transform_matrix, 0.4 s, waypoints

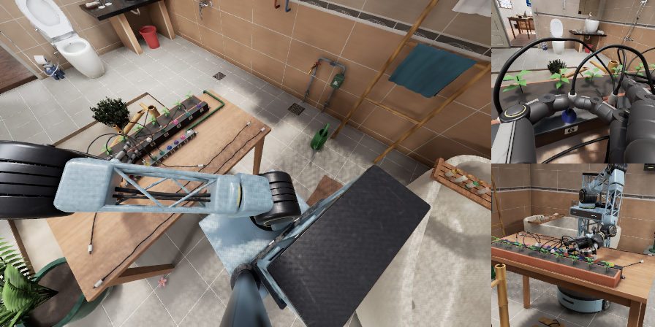R 774 431 101, 94 -15 -30, -14 -99 5, 4, tips 0 -17 158, 30 94 176, 0 11 160, -30 101 174. Base. Camera -8 163 829, 39 -30 -87, -61 -79 0
matrix: 0.302 -0.138 0.943 0.774 0.002 -0.989 -0.145 0.431 0.953 0.045 -0.298 0.101; gripper: 0.004; thumb: 0.000 -0.017 0.158; index: 0.030 0.094 0.176; middle: 0.000 0.011 0.160; ring: -0.030 0.101 0.174
base: 0.000 0.000 0.000

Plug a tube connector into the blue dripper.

matrix: 0.281 -0.149 0.948 0.774 -0.006 -0.988 -0.154 0.432 0.960 0.037 -0.279 0.095; gripper: 0.000; thumb: 0.000 0.007 0.140; index: 0.030 0.095 0.176; middle: 0.000 -0.027 0.129; ring: -0.030 0.107 0.170
